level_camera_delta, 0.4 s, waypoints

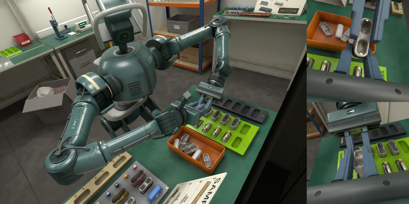R 109 479 524, 64 35 69, 73 -1 -68, 17. L 118 522 532, -57 54 -62, -73 1 68, 21. Base. Camera 643, -10 63 77, 99 15 0

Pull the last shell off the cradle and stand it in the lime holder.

R503485504500500500483 L497511497500500500479 B500500500
